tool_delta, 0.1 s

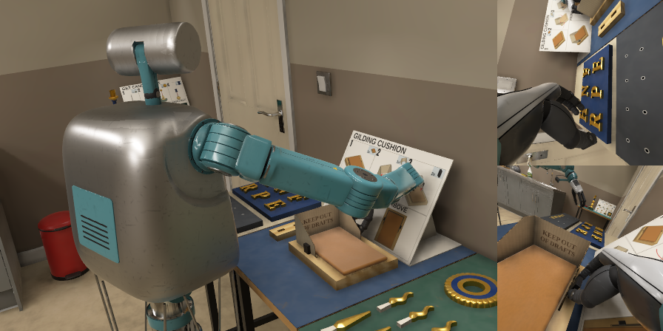R 243 666 1284, -36 93 -8, -39 -7 92, 8, tips 16 31 124, 15 62 126, 7 45 62. L -160 584 1683, 12 86 49, -98 4 18, 50, tips 15 -14 125, 21 -79 126, 4 -79 126. Base. Camera 1519, -4 32 95, 99 11 0

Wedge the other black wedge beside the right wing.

R499500504505500502492t501515495i503482493m500500500 L500500500500500500501t500500500m500501500 B500500500
